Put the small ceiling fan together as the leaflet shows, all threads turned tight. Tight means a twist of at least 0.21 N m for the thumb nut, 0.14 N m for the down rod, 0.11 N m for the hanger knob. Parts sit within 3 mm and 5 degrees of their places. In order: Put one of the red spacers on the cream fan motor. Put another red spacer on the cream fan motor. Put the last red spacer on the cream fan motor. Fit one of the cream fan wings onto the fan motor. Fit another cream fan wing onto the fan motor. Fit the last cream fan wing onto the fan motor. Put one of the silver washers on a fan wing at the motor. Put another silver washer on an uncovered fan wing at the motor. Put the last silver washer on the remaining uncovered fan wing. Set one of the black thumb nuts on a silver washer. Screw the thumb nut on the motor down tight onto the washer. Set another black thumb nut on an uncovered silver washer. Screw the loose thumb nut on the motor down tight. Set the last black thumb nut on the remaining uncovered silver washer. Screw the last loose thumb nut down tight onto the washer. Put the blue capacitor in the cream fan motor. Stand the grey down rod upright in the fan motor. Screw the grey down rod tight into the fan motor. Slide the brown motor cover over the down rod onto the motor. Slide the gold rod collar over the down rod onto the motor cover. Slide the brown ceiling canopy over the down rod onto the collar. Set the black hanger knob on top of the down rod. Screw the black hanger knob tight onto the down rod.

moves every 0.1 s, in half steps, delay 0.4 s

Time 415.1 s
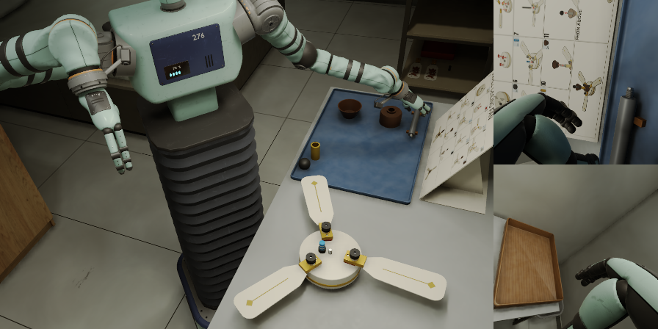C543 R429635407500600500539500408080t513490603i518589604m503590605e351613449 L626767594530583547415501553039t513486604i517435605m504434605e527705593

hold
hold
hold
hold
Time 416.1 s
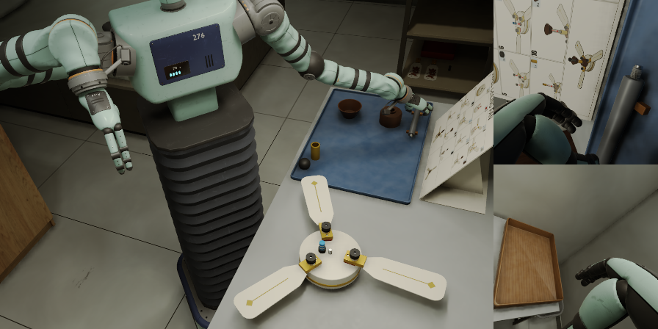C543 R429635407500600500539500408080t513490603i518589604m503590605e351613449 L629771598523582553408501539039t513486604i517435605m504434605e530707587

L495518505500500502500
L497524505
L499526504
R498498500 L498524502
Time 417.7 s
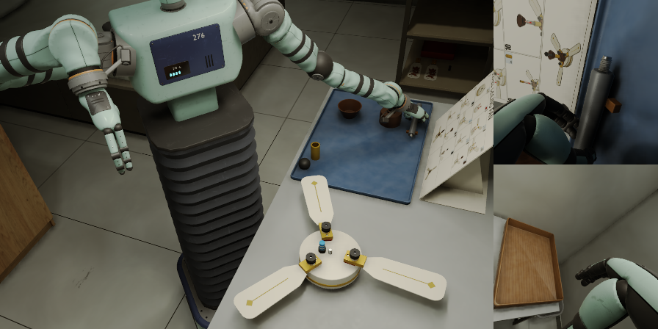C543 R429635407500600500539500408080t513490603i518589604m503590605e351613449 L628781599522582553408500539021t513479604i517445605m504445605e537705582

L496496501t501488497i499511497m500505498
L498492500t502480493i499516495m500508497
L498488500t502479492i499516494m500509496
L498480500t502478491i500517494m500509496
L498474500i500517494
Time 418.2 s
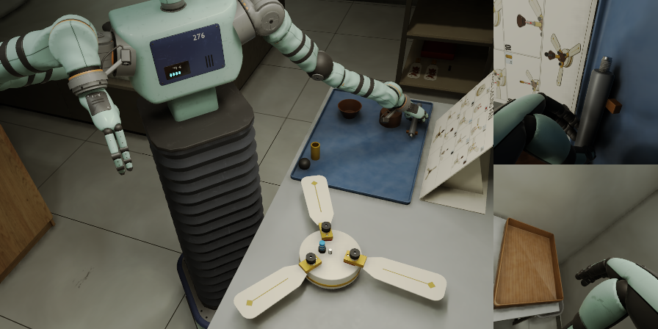C543 R429635407500600500539500408080t513490603i518589604m503590605e351613449 L628781599522582553408500539018t513477605i518446606m503447606e536705582

L498470500
L498468500m501508497
L498468500
L498472500
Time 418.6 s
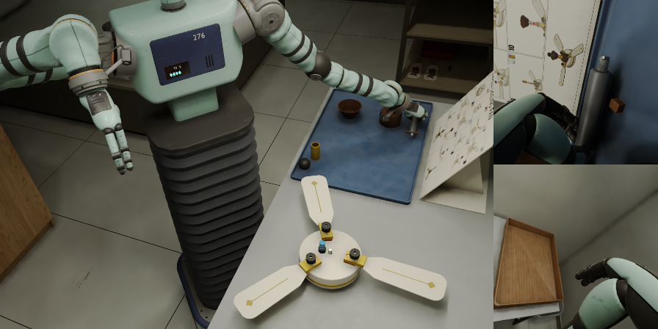C543 R429635407500600500539500408080t513490603i518589604m503590605e351613449 L628779599522582553408500539015t513476604i518447605m503449605e534706584

L500482500
hold
L498494500
hold
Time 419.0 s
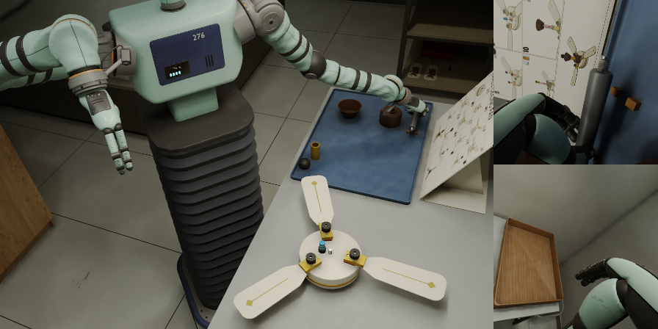C543 R429635407500600500539500408080t513490603i518589604m503590605e351613449 L628773599522582553408500539015t513476604i518448606m503449605e531706587

hold
L494474493496506501500
L488452482490512502500
L477440464483518506500e467494546
L467436446479524509500
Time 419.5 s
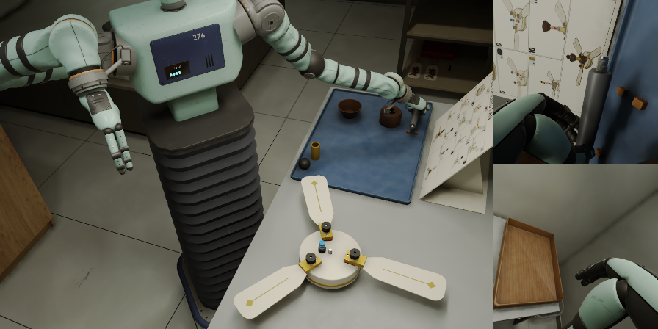C543 R429635407500600500539500408080t513490603i518589604m503590605e351613449 L628772599522582553408500539015t513476604i518448606m504449605e530706588

L456434426476530510500
L451436411472534512500
L447442403473534516500
L444448400474534520500
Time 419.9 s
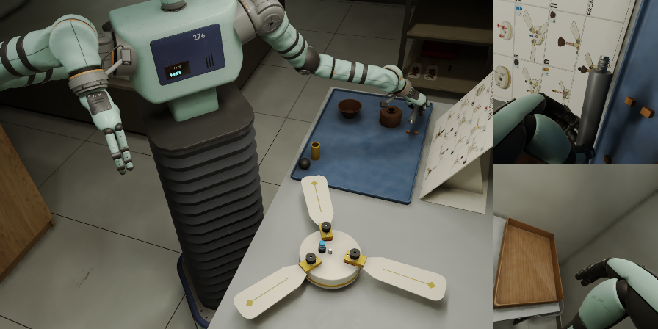C543 R429635407500600500539500408080t513490603i518589604m503590605e351613449 L625762593524587543412501548015t513476604i518448606m504449605e524705597

L442454396474532522500
L442458396476530522500
L441462394479530523500e518490498
L439464395479530525500e524494490
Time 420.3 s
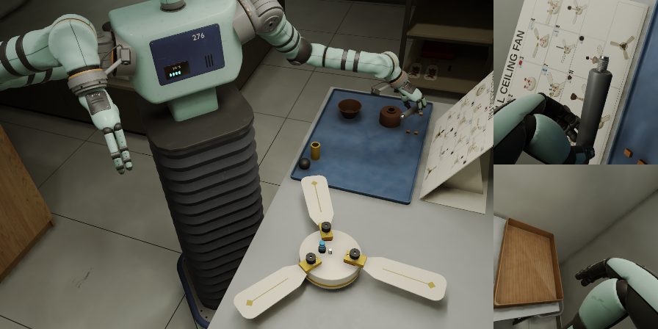C543 R429635407500600500539500408080t513490603i518589604m503590605e351613449 L615750573523595520426504567015t513476604i518448606m504449605e521700606

L439468393481528525500
L439470393483526526500
L437472393484526528500
L437476393486524528500
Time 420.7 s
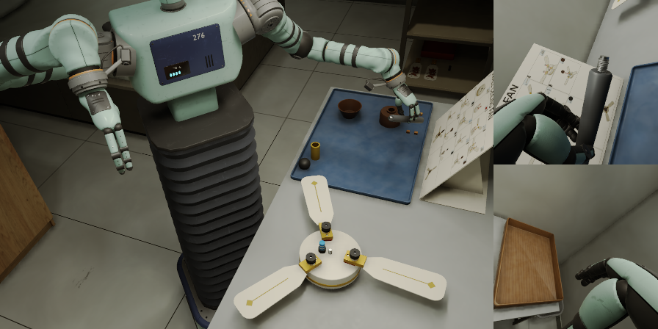C543 R429635407500600500539500408080t513490603i518589604m503590605e351613449 L602742550508600500442505582015t513476604i518448606m504449605e525698606

L437478393488524527500e536508451
L435480394490522527500
L432482392490520529500
L432482392492520528500
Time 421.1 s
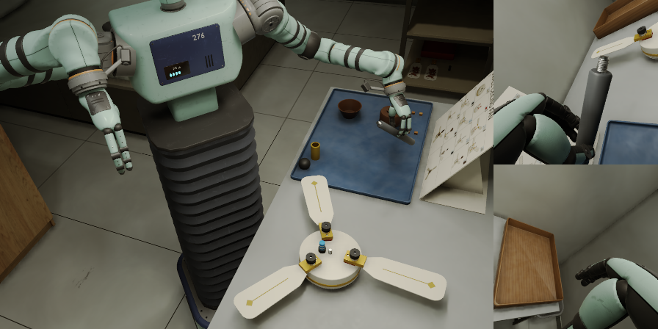C543 R429635407500600500539500408080t513490603i518589604m503590605e351613449 L588737526488599488458505591015t513476604i518448606m504449605e533697600

L433484394492518528500
L431486395494516528500e520518416
L429488395496516528500e512520409
L429488395496514528500
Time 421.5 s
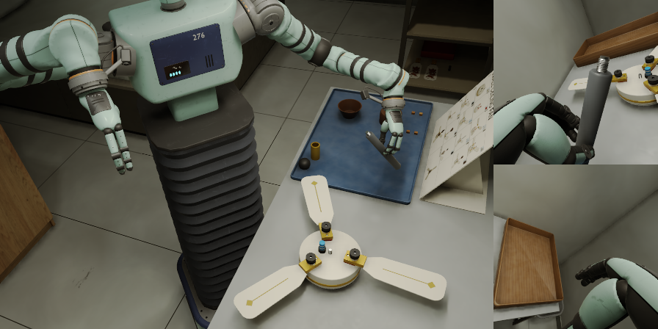C543 R429635407500600500539500408080t513490603i518589604m503590605e351613449 L573733502466593486472505596015t513476604i518448606m504449605e541699587

L429490395496512530500
L428494398498510527500
L429498403498508525500
L433500411499508525500
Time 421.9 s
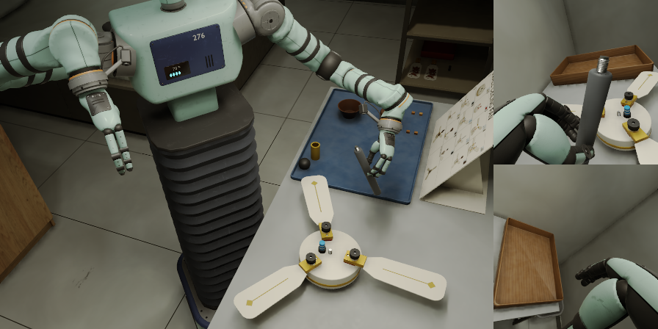C543 R429635407500600500539500408080t513490603i518589604m503590605e351613449 L558731479445583488484503599015t513476604i518448606m504449605e544703568

L442506425501506520500
L454510441499504515500
L469516462498504509500
L481518482499504506500
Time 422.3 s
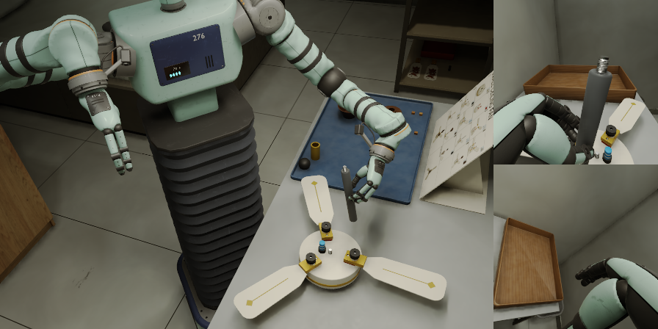C543 R429635407500600500539500408080t513490603i518589604m503590605e351613449 L542731457429570492491502600015t513476604i518448606m504449605e542704548

L492510494
L498500498
hold
hold
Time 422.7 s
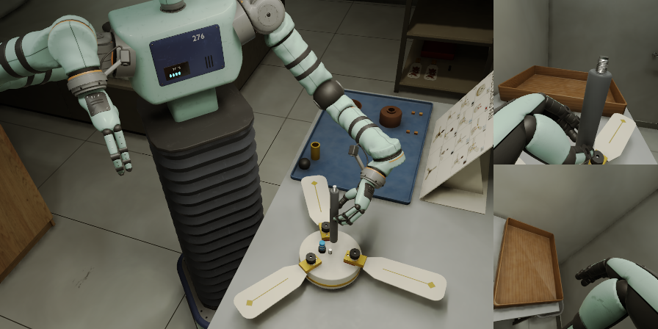C543 R429635407500600500539500408080t513490603i518589604m503590605e351613449 L533734446421562496495501600015t513476604i518448606m504449605e538704537

hold
hold
L501496504
hold
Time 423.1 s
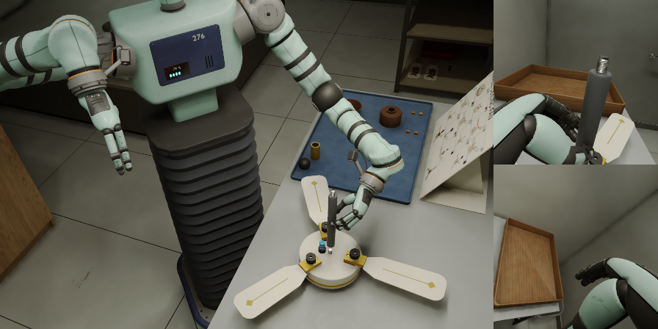C543 R429635407500600500539500408080t513490603i518589604m503590605e351613449 L533735445421561496495501600015t513476604i518448606m504449605e538704536

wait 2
L499502504
L497508507502500500500
L497512505
L498516502
L500516502
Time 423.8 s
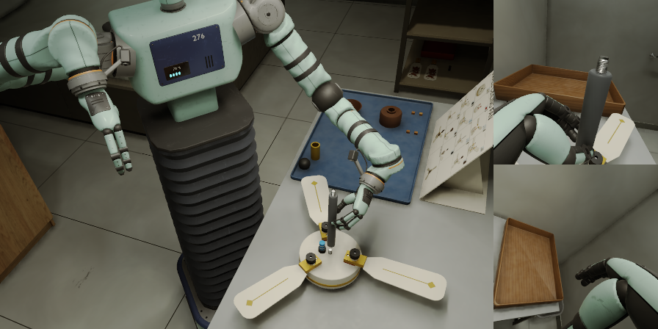C543 R429635407500600500539500408080t513490603i518589604m503590605e351613449 L533735445421561496495501600015t513476604i518448606m504449605e538704537

L500512502
L498508502
L498504502
L498502502
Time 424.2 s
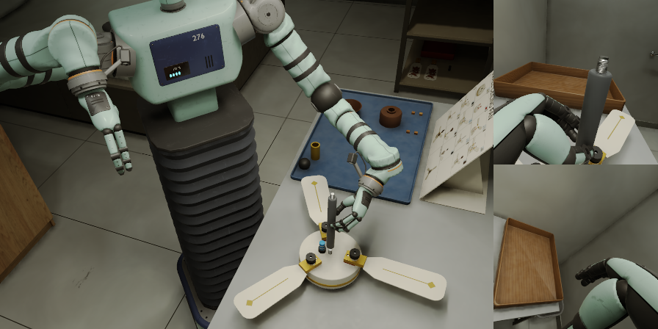C543 R429635407500600500539500408080t513490603i518589604m503590605e351613449 L533739446421561497495500600015t513476604i518448606m504449605e537705536

hold
hold
Lt504477492i498517493
L500496502
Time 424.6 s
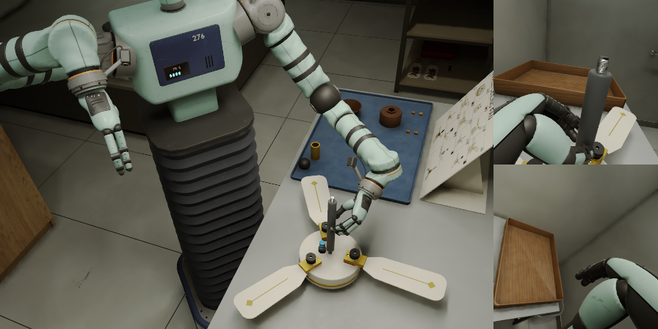C543 R429635407500600500539500408080t513490603i518589604m503590605e351613449 L533742446421561497495500600015t513476604i518448606m504449605e536705536

L501496504
L501496504
L500498502
hold
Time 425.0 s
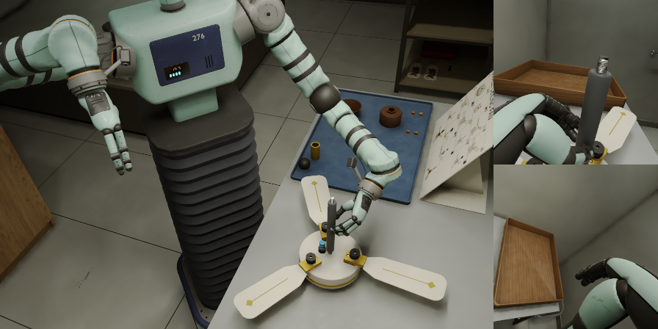C543 R429635407500600500539500408080t513490603i518589604m503590605e351613449 L533742446421561497495500600015t513476604i517448606m504449605e536705536

L498500500
L498500500t501477492m501506498
L498500502
L498502502
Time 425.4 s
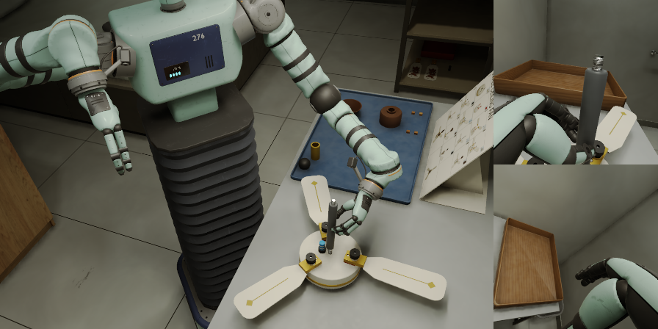C543 R429635407500600500539500408080t513490603i518589604m503590605e351613449 L533742446421561497495500600015t514476604i516448605m503450605e536705535

L498504502
hold
L500506502t499477492
hold
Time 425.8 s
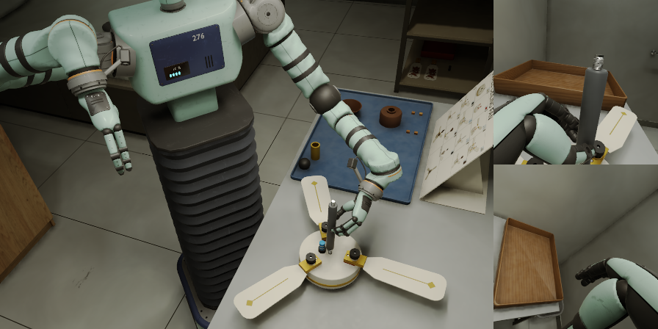C543 R429635407500600500539500408080t513490603i518589604m503590605e351613449 L533743446421561496495500600015t515476604i516448605m504450605e536705535

L499506504
hold
hold
L498502502
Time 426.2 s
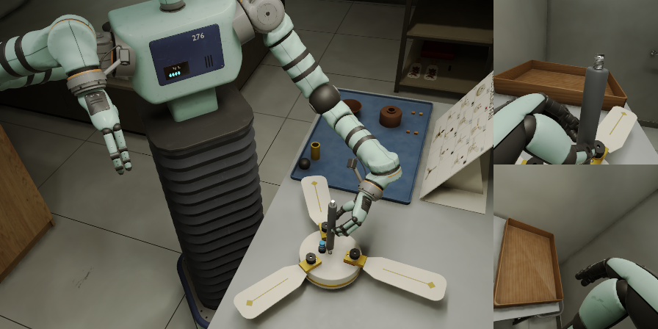C543 R429635407500600500539500408080t513490603i518589604m503590605e351613449 L533743446421561496495500600015t515476604i516448605m504450605e536705534

L498498502t498477492i500516494
L498494502
L498490502
L498488502
L499488504500500498500
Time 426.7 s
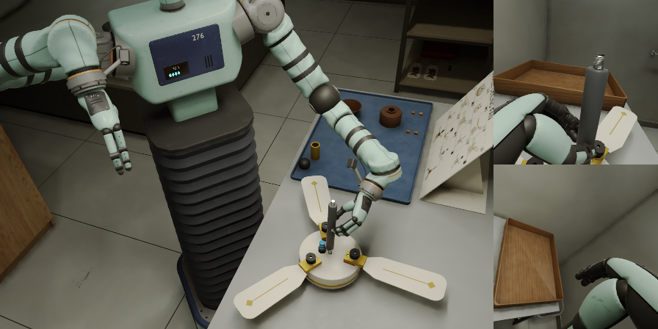C543 R429635407500600500539500408080t513490603i518589604m503590605e351613449 L533743446421561496495500600015t515476604i516448605m504450605e536705535

L499490504
hold
hold
hold
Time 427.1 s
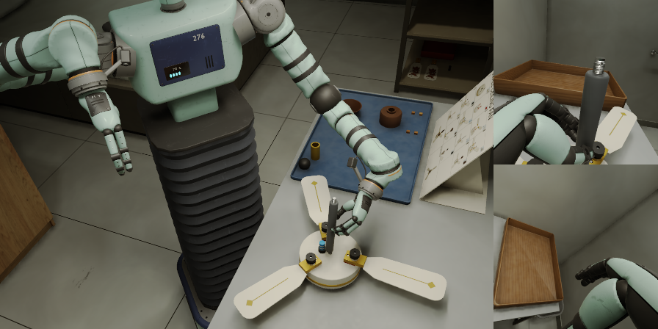C543 R429635407500600500539500408080t513490603i518589604m503590605e351613449 L533741446421561497495500600015t511476604i516448605m504449606e537705536

L500500500503500497500e494500493
L500500500507500494500
L498498500
Lt504477491
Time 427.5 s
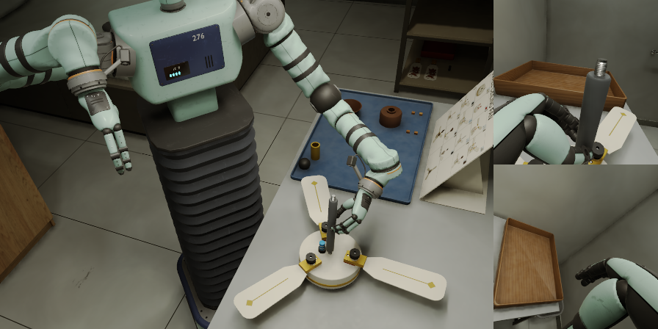C543 R429635407500600500539500408080t513490603i518589604m503590605e351613449 L533741446422562497495500600015t511476604i516448605m504449606e537705536

hold
hold
L498498502502500500500
hold
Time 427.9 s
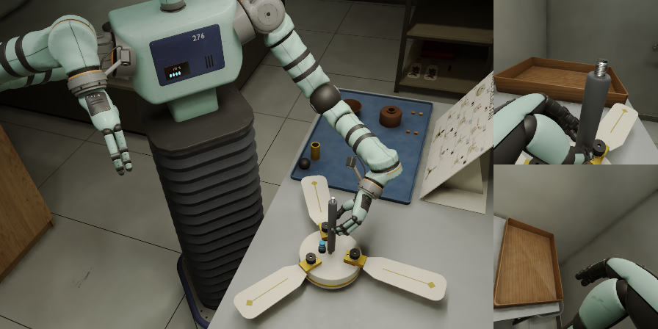C543 R429635407500600500539500408080t513490603i518589604m503590605e351613449 L533741446423564499495496600015t511476604i516448605m504449606e536705535

L498498502
L498500502
L498500502
L498500500
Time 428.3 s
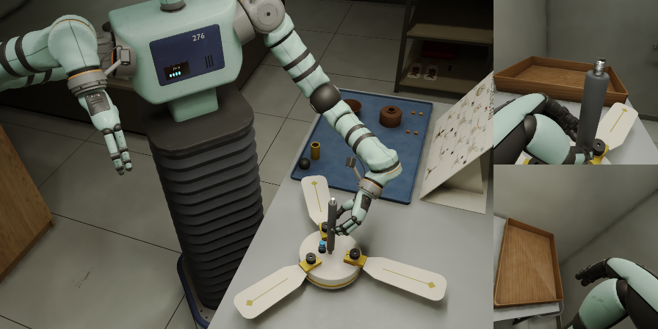C543 R429635407500600500539500408080t513490603i518589604m503590605e351613449 L533742446423564499495496600015t511476604i516448605m504449606e536705535

L498500500
L498502502
hold
L498504502
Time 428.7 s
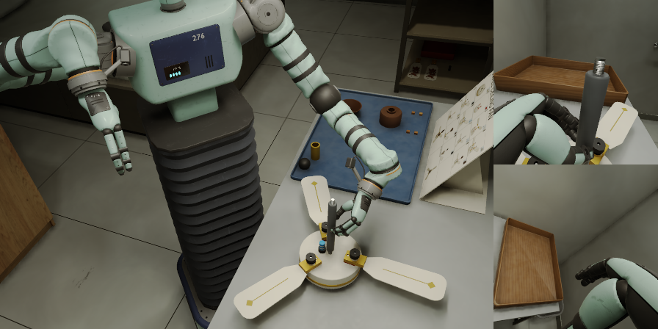C543 R429635407500600500539500408080t513490603i518589604m503590605e351613449 L532742446423564499495496600015t512476604i516448605m504449606e536705535

hold
L500506502
hold
hold
hold
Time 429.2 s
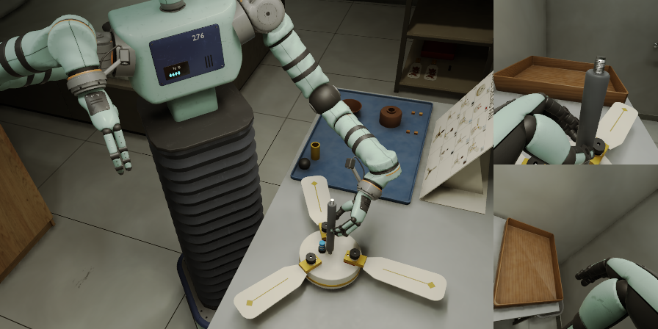C543 R429635407500600500539500408080t513490603i518589604m503590605e351613449 L532742445423564499495496600015t513476604i516448605m504449606e536705535

L499502504
L499498504
L499494504
L498490502
L498486502
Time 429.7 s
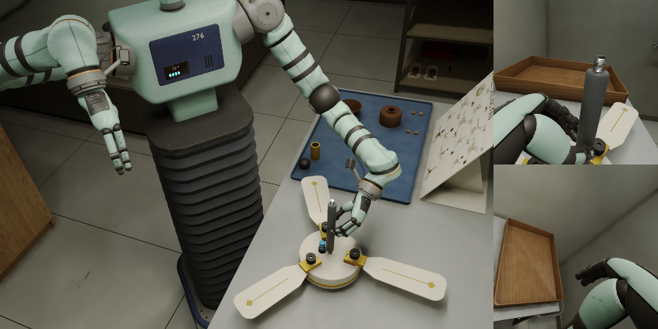C543 R429635407500600500539500408080t513490603i518589604m503590605e351613449 L532743445423564499495496600015t513476604i516448605m504449606e536705534

L498486502
L498490502
hold
hold
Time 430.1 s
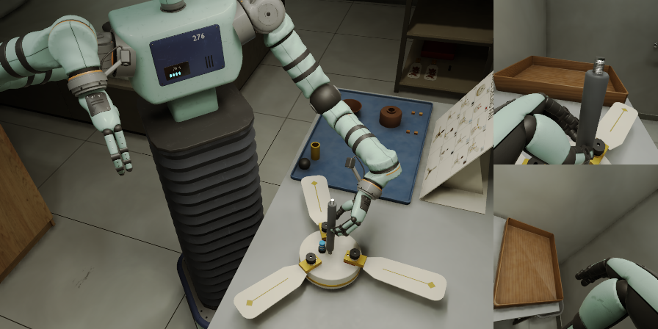C543 R429635407500600500539500408080t513490603i518589604m503590605e351613449 L532741445423564499495496600015t512476604i516448605m504449606e536705535

hold
L503498503496500499500
L503502503494500499500
L503502503494500499500
L503500503
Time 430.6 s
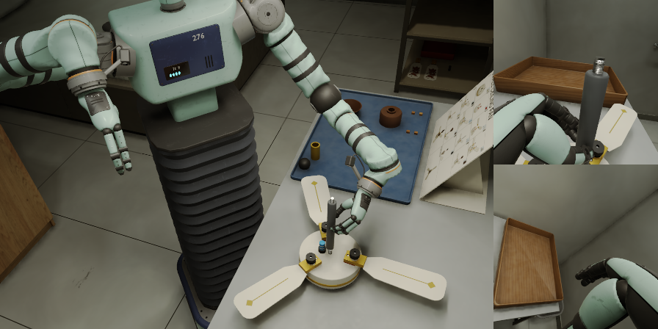C543 R429635407500600500539500408080t513490603i518589604m503590605e351613449 L532740446423564499495496600015t512476604i516448605m504449606e537705535

L501498504498500500500
hold
hold
L498498500
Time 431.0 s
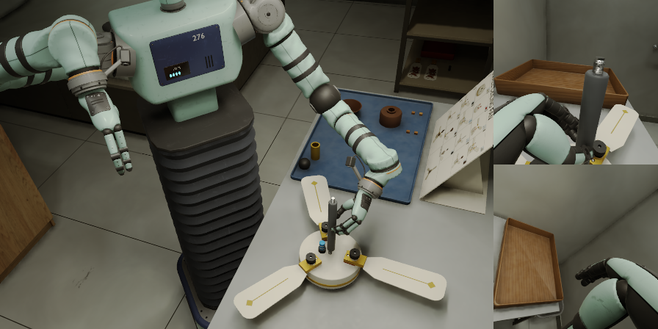C543 R429635407500600500539500408080t513490603i518589604m503590605e351613449 L533741446424565497495499600015t512476604i516448605m504449606e536705536

hold
L498498500
L498498500
L498500500498500500500
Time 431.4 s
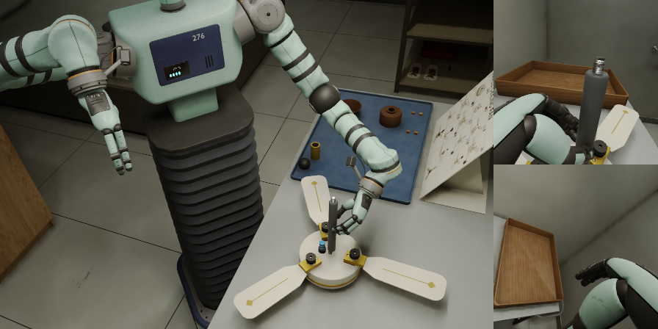C543 R429635407500600500539500408080t513490603i518589604m503590605e351613449 L533742446423564496495500600015t512476604i516448605m504449606e536705536

L498500500
L498500502t504477492i501516494m499507497
L498502502
hold
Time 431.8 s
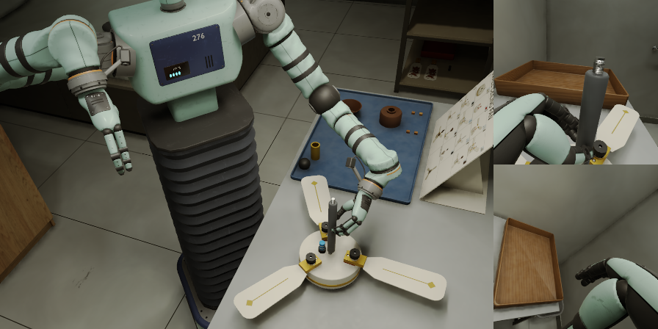C543 R429635407500600500539500408080t513490603i518589604m503590605e351613449 L533742445423564496495500600015t512476604i516448605m504449606e535705535

L500502502
L500502502
L500500502
hold
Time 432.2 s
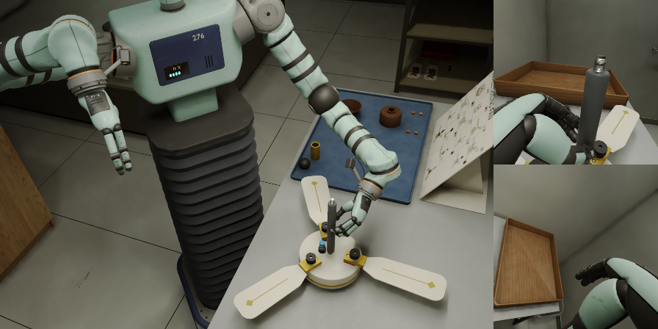C543 R429635407500600500539500408080t513490603i518589604m503590605e351613449 L533743445423564496495501600015t513476604i519448606m503450605e535705535

hold
L498498502
L498502502
L498502502
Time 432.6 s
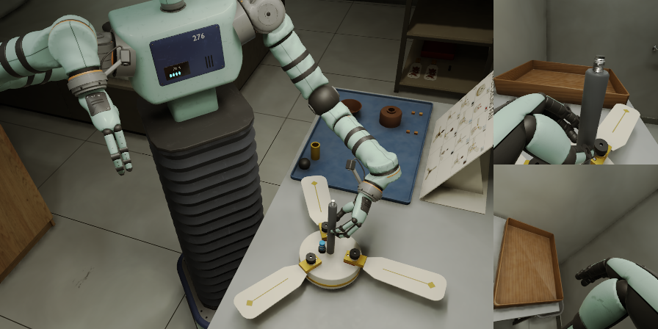C543 R429635407500600500539500408080t513490603i518589604m503590605e351613449 L533744445423564496495500600014t513476604i519448606m503450605e535706535

L498502502
hold
hold
L500498500500498500500t501482494i498511496m501504498
L500498502500496500500t500494499i499504499m500501500
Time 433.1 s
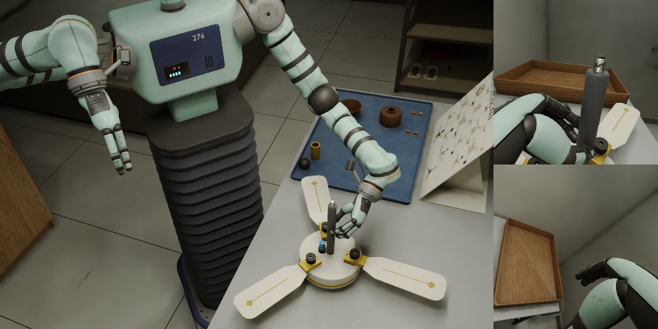C543 R429635407500600500539500408080t513490603i518589604m503590605e351613449 L533745445423564496495501600014t513476604i519448606m503450605e535706535

L498496502500498500500t500501500i500499500m500499500
L498494500500502498500i500499500m500499500
L498484500501502494500t500502500i500499500m500498500
L497470503501502487500t500502500i500498500m500497500
L495462503500500482500t500505500i500494500m500493500
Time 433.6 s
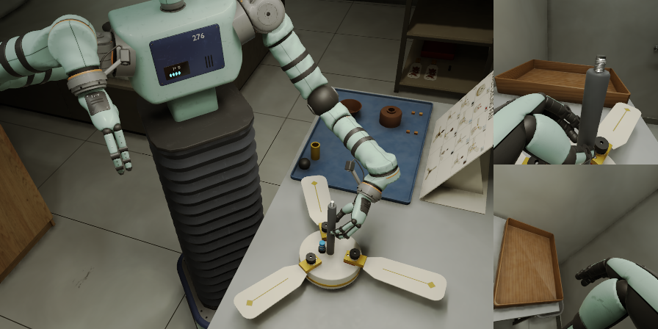C543 R429635407500600500539500408080t513490603i518589604m503590605e351613449 L533745446423564495494500600016t513477604i519447606m503449606e535706535

L495458503501500477500t500510500i500489500m500488500
L493460504502500473500t500507500i499491500
L495464503502500471500t500503500
L494472501501500469500
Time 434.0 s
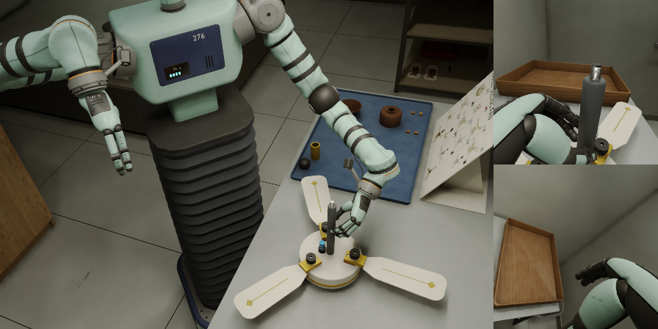C543 R429635407500600500539500408080t513490603i518589604m503590605e351613449 L533741445428569496495500600021t513480605i519445606m503447605e536706538

L494476501501500467500
L496478501501500467500
L494478501501500469500
L493480504501500467500
